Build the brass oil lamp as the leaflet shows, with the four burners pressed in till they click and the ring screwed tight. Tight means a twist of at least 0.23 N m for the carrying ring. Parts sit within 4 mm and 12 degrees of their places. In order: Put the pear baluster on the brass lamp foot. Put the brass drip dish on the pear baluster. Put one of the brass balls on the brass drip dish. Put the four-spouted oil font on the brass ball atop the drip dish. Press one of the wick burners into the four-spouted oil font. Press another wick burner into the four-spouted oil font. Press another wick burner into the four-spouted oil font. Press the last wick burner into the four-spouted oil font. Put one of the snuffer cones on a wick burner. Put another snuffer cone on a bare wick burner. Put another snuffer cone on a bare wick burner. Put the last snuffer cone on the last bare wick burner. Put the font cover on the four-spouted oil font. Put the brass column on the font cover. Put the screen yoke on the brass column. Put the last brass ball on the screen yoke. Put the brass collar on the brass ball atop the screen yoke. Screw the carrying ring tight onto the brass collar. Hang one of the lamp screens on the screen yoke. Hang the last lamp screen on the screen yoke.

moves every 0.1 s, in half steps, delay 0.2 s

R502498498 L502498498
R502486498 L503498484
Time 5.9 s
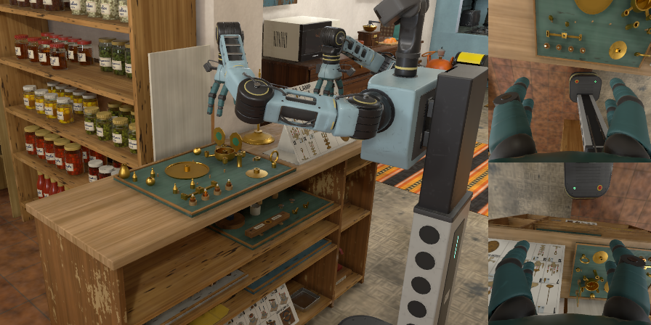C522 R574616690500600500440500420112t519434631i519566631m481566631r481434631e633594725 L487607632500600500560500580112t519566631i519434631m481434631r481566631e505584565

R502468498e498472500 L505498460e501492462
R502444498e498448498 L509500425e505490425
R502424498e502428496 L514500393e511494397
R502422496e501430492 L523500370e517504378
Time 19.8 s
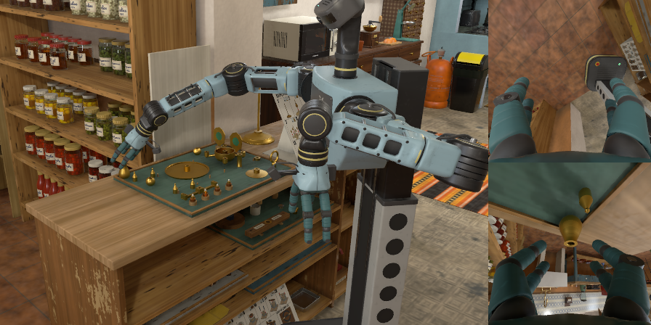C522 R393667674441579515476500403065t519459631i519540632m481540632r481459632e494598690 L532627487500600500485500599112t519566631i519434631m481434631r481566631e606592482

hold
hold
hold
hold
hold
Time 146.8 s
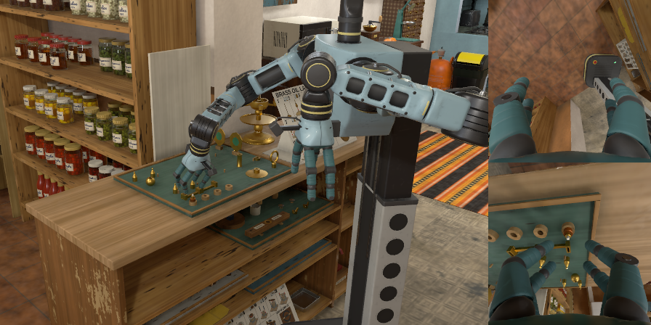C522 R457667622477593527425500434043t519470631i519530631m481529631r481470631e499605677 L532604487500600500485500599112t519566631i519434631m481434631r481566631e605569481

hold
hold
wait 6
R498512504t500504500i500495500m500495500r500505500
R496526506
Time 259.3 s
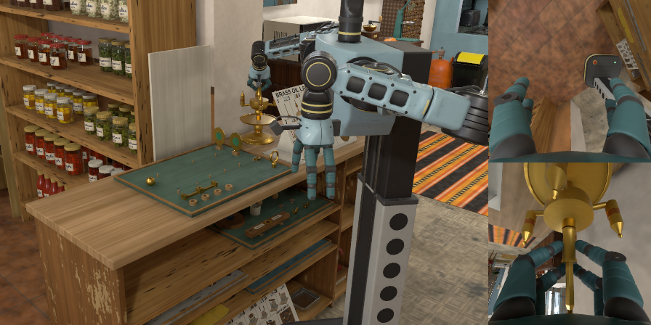C522 R517627790504574567400499506014t518484630i519515631m481505628r481494628e582565722 L532603487500600500485500599112t519566631i519434631m481434631r481566631e605569481

hold
R502498498t500506498i500490497m500495498r500505498
Rt501500500i500499500m500501500r500501500
Rt500498500i500502500m500502500r500498500
R500498498t500496500i500504500m500504500r500496500
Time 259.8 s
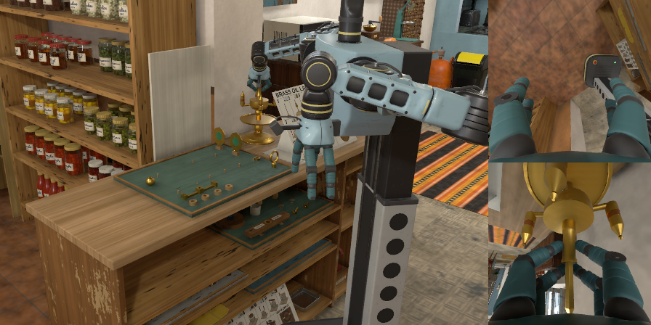C522 R517627790503575567400499506015t518484630i519515631m481505628r481493628e582565722 L532603487500600500485500599112t519566631i519434631m481434631r481566631e605569481

R500496496t500490500i500510499m500514501r500486501
R500492494t500486500i500515499m500520502r500481502
R499484486t500490500i500511500m500518502r500483502
R500472476m500512501r500488501
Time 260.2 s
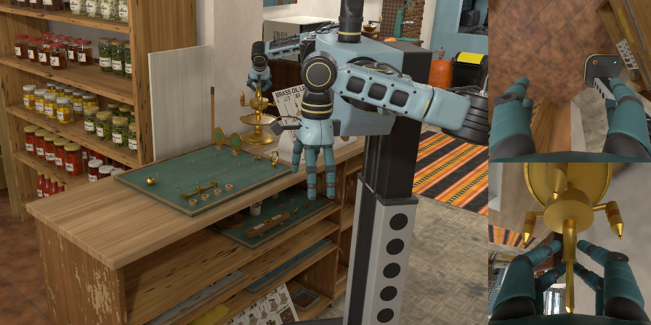C522 R517627790503575567400499506030t518476631i519522631m481514629r481485629e582565722 L532603487500600500485500599112t519566631i519434631m481434631r481566631e605569481

R499458460m500507501r500493501
R498444450
R498436440500502498500e519494491
R493436430498506498500
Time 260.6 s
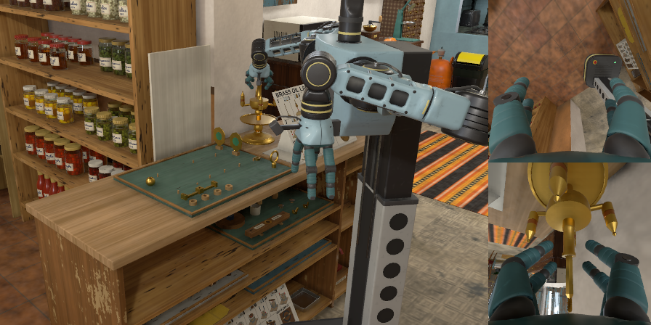C522 R517623787503575567400499506045t518469631i519530631m481529630r481471630e584564721 L532603488500600500485500599112t519566631i519434631m481434631r481566631e605569481

R483454411492512501500
R470478394488518501500
R459504379486522501500
R452524371486524501500
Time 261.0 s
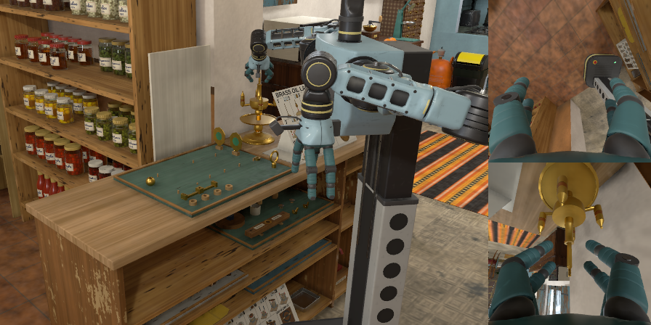C522 R516613776505575566400499508045t518469631i519531631m481530631r481469631e586563720 L532603487500600500485500599112t519566631i519434631m481434631r481566631e605568481

R448542369484526501500e426516527
R448552371484526501500e420524528
R449558373484526503500
R447560376484528503500
